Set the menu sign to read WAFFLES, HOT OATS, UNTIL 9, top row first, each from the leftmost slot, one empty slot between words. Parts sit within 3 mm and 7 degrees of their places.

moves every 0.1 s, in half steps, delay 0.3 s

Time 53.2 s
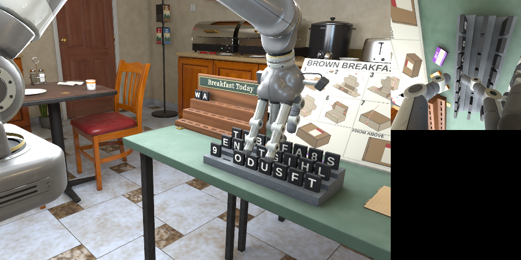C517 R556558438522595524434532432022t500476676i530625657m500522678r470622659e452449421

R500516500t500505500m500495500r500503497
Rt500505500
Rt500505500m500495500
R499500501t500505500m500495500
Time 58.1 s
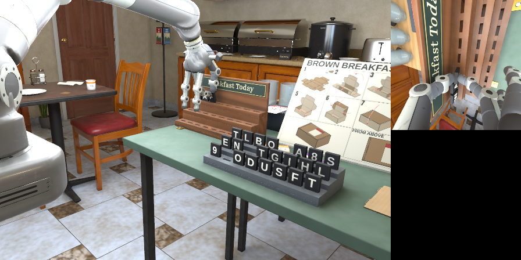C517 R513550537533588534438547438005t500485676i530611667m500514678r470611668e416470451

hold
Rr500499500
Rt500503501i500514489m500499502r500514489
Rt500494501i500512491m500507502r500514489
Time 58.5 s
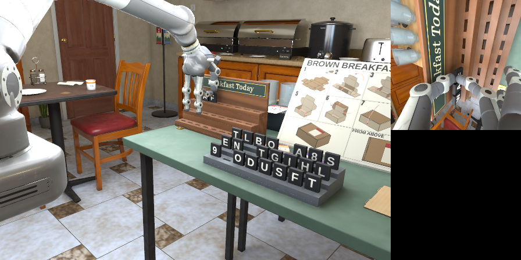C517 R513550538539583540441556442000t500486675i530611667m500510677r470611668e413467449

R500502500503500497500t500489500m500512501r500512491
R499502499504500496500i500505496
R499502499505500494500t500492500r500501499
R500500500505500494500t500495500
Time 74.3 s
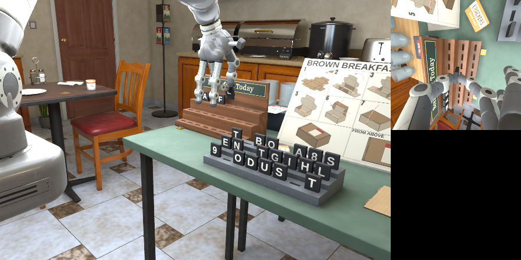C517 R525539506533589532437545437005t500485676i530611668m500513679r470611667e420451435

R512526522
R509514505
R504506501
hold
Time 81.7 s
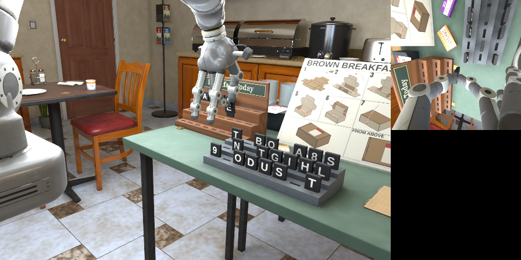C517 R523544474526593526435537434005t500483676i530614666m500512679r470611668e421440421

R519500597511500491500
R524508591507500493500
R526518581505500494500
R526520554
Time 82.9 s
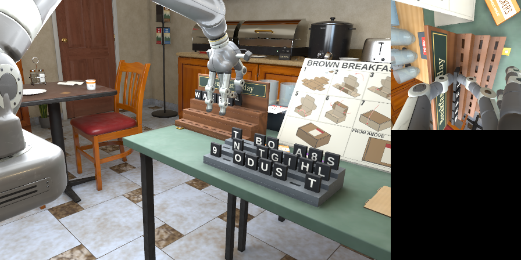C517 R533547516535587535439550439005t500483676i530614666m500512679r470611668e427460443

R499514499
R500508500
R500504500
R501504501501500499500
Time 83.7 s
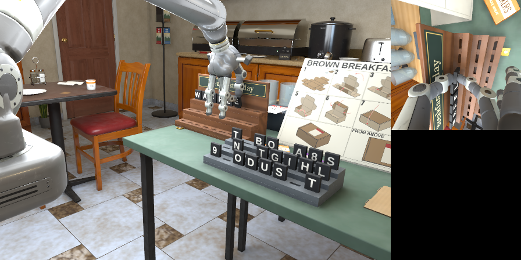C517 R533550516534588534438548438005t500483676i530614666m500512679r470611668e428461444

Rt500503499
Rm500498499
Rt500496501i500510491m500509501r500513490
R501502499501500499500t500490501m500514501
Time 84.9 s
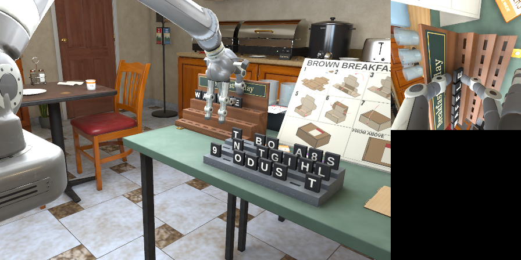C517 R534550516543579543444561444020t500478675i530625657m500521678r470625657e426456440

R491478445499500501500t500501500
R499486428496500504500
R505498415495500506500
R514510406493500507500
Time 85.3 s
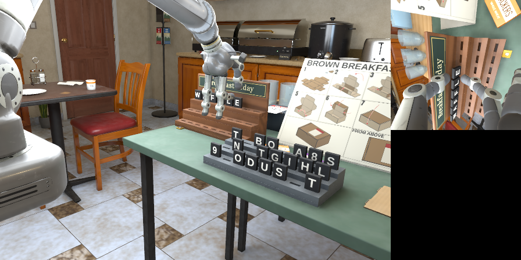C517 R531545512543579543444561444023t500475676i530625657m500521678r470625657e423451435

R519516400492500509500
R520518399492500509500
R519520397492500509500
R522520397490500510500
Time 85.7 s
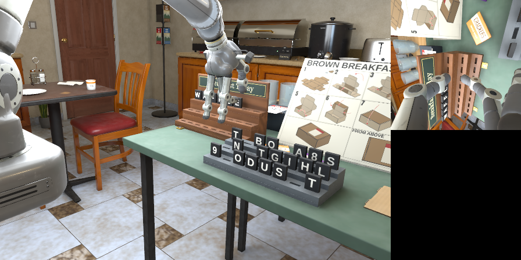C517 R533545490540583540442556441022t500476676i530625657m500521678r470625657e425443426

R523520399490500510500
R522522397489500509500
R522520397490500507500
R522520397492500509500
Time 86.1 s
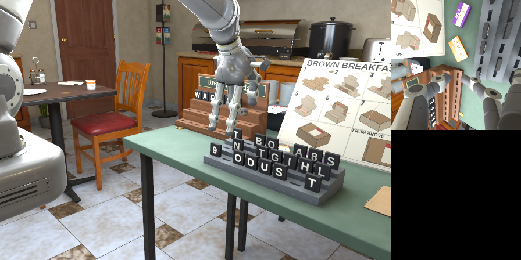C517 R537549467534588535438548438022t500476676i530625657m500521678r470625657e431440418

R520520399492500509500
R520522399492500509500
R520522399493500507500
R521524402493500504500
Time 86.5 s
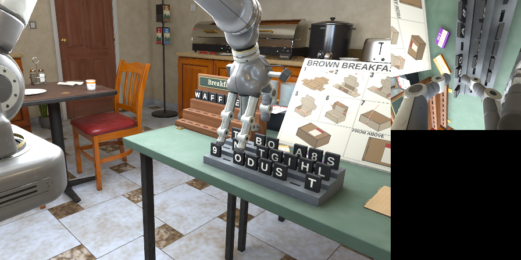C517 R542554444528592529436540435022t500476676i530625657m500521678r470625657e438438414

R518526413494500503500
R513524439497500503500
R506522464
R502516483
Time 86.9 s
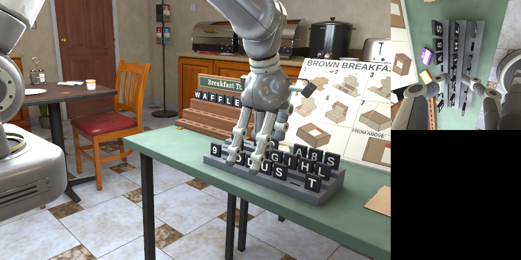C517 R546559422524594524434534433022t500476676i530625657m500521678r470625657e446439410

R501508496
hold
hold
hold
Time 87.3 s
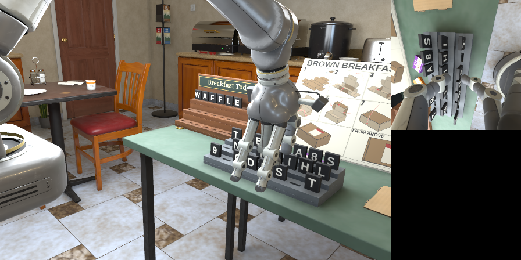C517 R547564414523594524434533432022t500476676i530625657m500521678r470625657e452441408

R500514500t500504500m500496500
R500528500t500505500m500495500
R500528500t500505500m500495500
R499516499t500505500m500495500
R499506501t500505500m500495500
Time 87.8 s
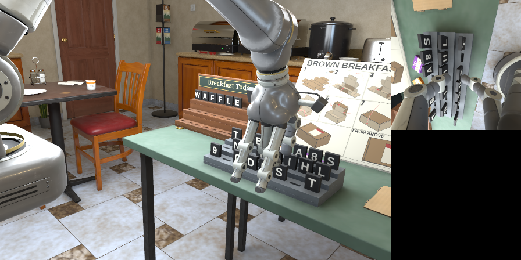C517 R547565415523594524434533432021t500476676i530625657m500521678r470625657e453441408

Rt500505500m500495500
R500500500t500505500m500495500
Rt500502499i500499501m500497498
Rt500502498i500496503m500495497r500497503
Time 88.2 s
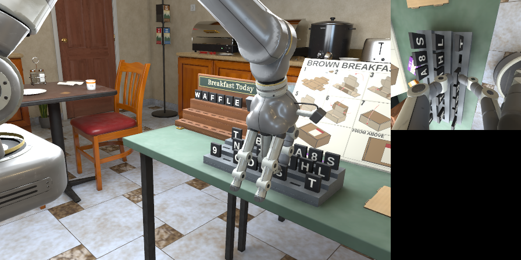C517 R547569415523594524434533433009t500482676i530625657m500515678r470625657e455443409

Ri500494505r500495504
Rt500503499i500494505m500494498r500494505
R500492500i500492506m500495499r500495504
R500482500i500493505r500494505
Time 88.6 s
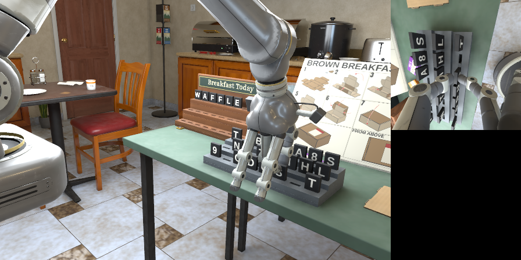C517 R547569415523594524434533433007t500484676i530624658m500514678r470624657e455443409

R500466500
R500450503i500496503
R499436513i500497502r500499500
R497430527
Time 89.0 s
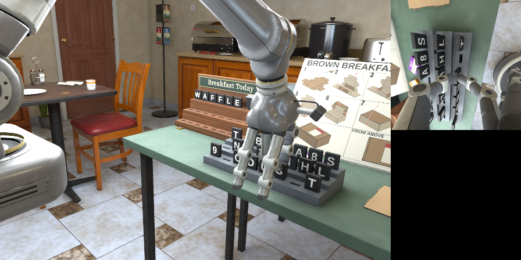C517 R547567415523594524434533433006t500484676i530615665m500513678r470618663e454442409

R493438554501500499500
R492452580r500497502
R491470595503500497500
R489484599504500496500
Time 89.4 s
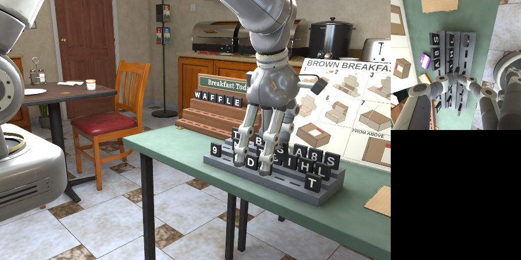C517 R547554418523594524434533433006t500484676i530611667m500513678r470614666e446438407

R488488601504502496500
R488490601505500494500
R488492601505500494500
R487492600507500496500
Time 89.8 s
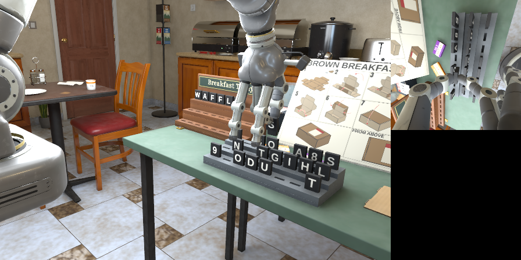C517 R545546438525593526435536433006t500484676i530611668m500513678r470611667e439437411

R488492601505500494500
R488492601505500494500
R487492602505500494500
R488492601505500494500
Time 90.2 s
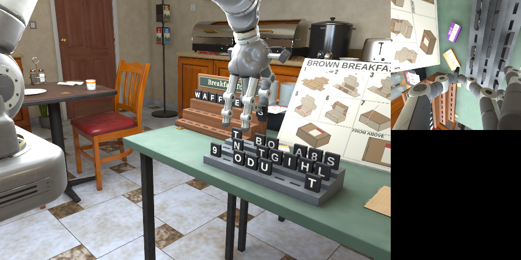C517 R542544461529591529436541435006t500484676i530611668m500513678r470611668e435440418

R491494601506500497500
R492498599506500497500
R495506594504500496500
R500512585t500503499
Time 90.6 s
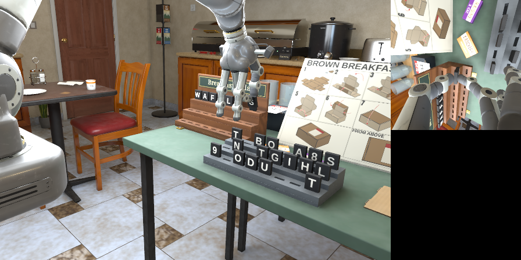C517 R540542483532589532437545437006t500484676i530611668m500513678r470611668e431446427

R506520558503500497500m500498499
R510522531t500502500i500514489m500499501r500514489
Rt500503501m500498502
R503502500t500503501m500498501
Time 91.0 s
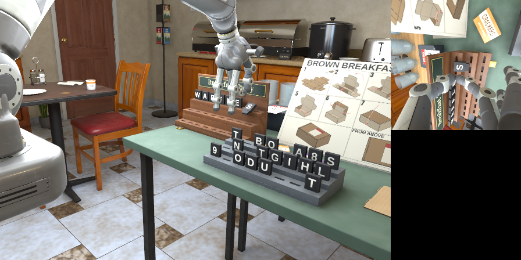C517 R539543505534588534438548438000t500486675i530611668m500509677r470611668e431455438

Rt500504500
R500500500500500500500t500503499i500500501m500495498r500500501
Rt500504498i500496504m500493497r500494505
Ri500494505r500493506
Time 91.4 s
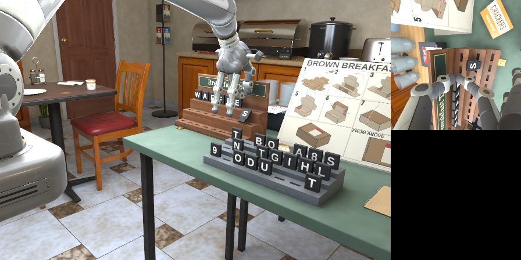C517 R540546509535587534438549439000t500487676i530623658m500509679r470623658e432458440

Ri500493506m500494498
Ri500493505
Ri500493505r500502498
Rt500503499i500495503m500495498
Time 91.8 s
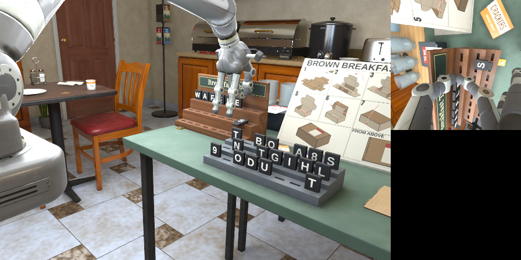C517 R540546509535587534438549439000t500488676i530621660m500508678r470618663e432458440

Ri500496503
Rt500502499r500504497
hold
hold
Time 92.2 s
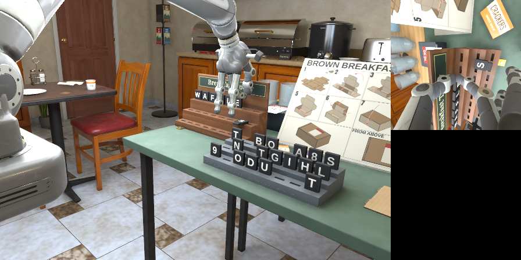C517 R540546509535587534438549439000t500488676i530613666m500508678r470612667e432458440

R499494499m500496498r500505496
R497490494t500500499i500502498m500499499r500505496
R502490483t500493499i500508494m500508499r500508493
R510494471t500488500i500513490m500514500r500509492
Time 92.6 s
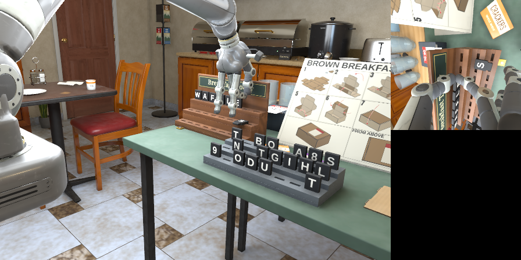C517 R540546509535587534438549439000t500488676i530611668m500508678r470614666e432458440

R517498458t500488500i500512491m500514500r500509492
R521500448499500501500
R526502434t500496500
R533504424497500503500r500503497
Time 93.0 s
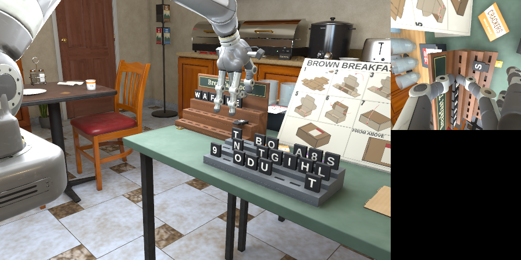C517 R540544505535587534438549439006t500483675i530617663m500513677r470617664e432456438

R535504415496500504500r500503497
R538506409496500504500t500501500m500499500
R539506405496500504500r500503497
R540504404496500504500r500503497
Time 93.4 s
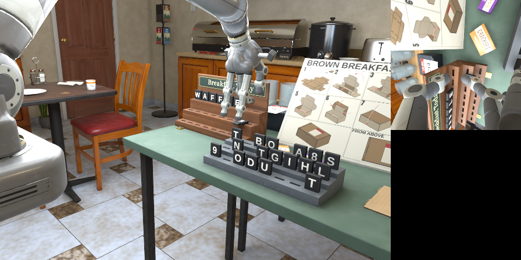C517 R546545491534588533438548438024t500475676i530625657m500522678r470620661e436452433

R539506405495498506500r500503497
R541508407495498506500r500503497
R542506405495500506500
R540504404495500506500r500505496
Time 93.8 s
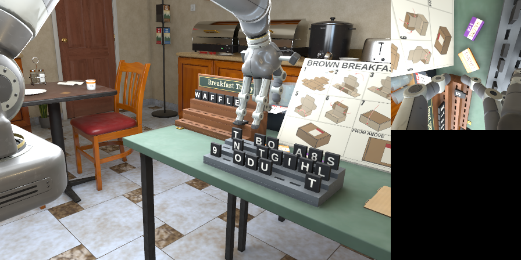C517 R554546473532590531436544437023t500476676i530625657m500522678r470618663e444449426

R539506405495500506500
R539508405495500506500
R541508407496500504500r500505496
R539512408497500503500r500504496
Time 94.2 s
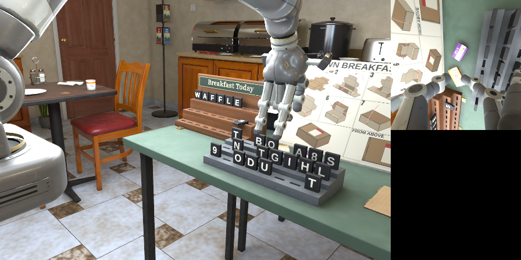C517 R564548449527592527435538434022t500476676i530625657m500522678r470616665e453449420

R535520415496500502500
R530526430496500502500r500504496
R517530458r500503497
R507528484
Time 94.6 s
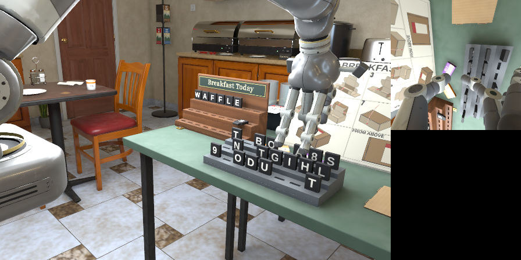C517 R573550427523594525434534433022t500476676i530625657m500522678r470622660e464451414

R500520497
R500508500r500503497
R500502500
Rr500503497
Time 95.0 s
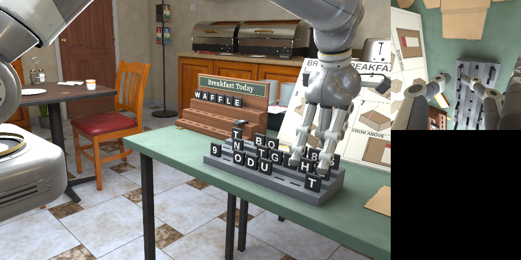C517 R577556417522595523434532432022t500476676i530625657m500522678r470620661e470454411

R500500500r500503497
Rr500503497
R500502500t500504500m500496500r500507494
R500514500t500505500
R500526500m500495500r500507494
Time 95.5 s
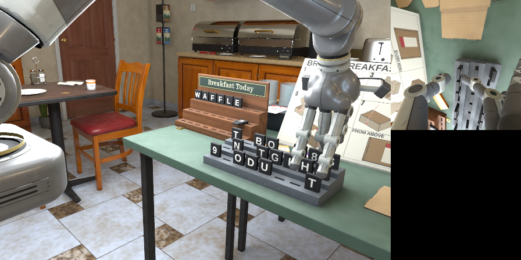C517 R577557417523595523434532432022t500476676i530625657m500522678r470618663e470455412

R500526500t500505500m500495500
R499518499t500505500m500495500
R499508499m500495500
R500502500t500505500m500495500
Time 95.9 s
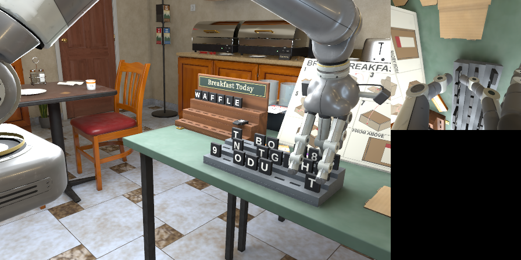C517 R577561417523595523434532432014t500480676i530625657m500517678r470624658e471456412

Rt500501500m500499500
Rt500502499i500498502m500496498r500498502
Ri500495504r500495504
Rt500504499i500494505m500494498r500494505
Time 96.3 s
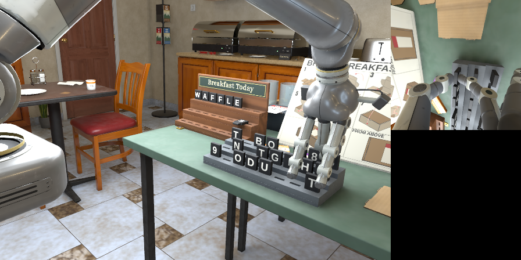C517 R577563417523595523434532432007t500484676i530625657m500514678r470625657e472457412

Ri500495504r500495504
R500492500i500494504r500494504
R500480500i500494504r500494504
R500462500i500494504r500494504
R499446501i500496503r500496503
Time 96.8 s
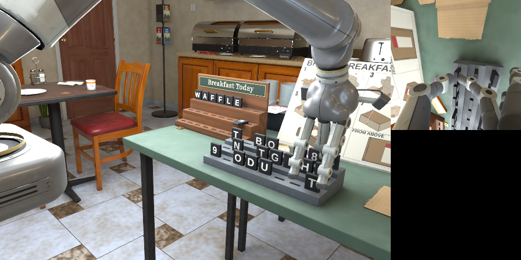C517 R577563417523595523434532432006t500484676i530619662m500513678r470619662e472457412

R495428512
R490420526501500499500
R479430552503500497500
R469450575504500498500
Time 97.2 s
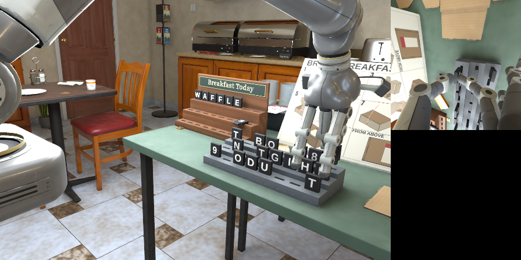C517 R577557417523595523434532433006t500484676i530613666m500513678r470613666e469454411

R461472592504500498500
R458488598504500496500
R458498598504500496500
R458502598504500496500
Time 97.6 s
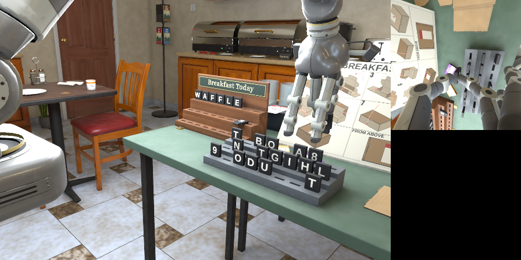C517 R572540428525594525434535433005t500484676i530611668m500513678r470611668e461448412

R458502601505500494500
R457502599505500494500
R457502596507500496500
R458502598507500496500
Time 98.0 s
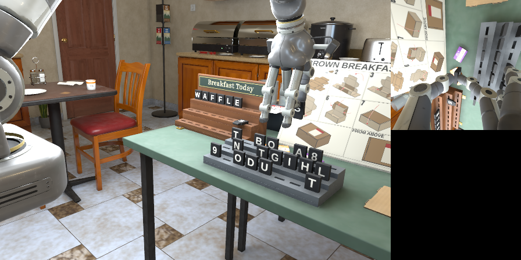C517 R563539450528592528435539435005t500484676i530611668m500513678r470611668e450446418

R458502598505500494500
R458502598504500496500
R458504598504500496500
R460506599504500496500
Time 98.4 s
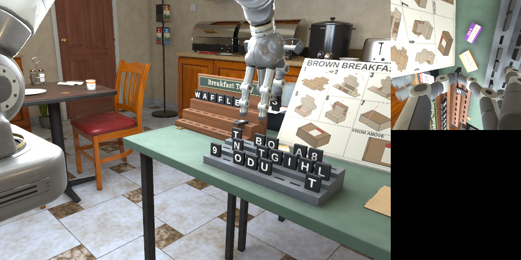C517 R555539469531590531436544437005t500484676i530611668m500513678r470611668e442447424

R462512596504500496500
R468518585
R481524559
R494526533
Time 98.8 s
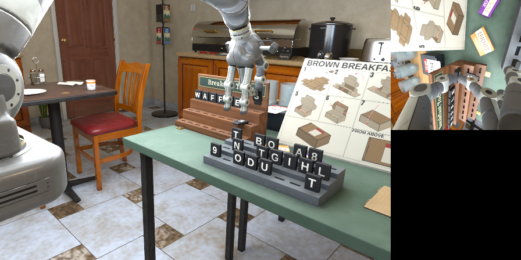C517 R545540495534587534438549438005t500484676i530611668m500513678r470611668e435451432

R501518514503498500500
R502508504
R500502497501500499500
hold
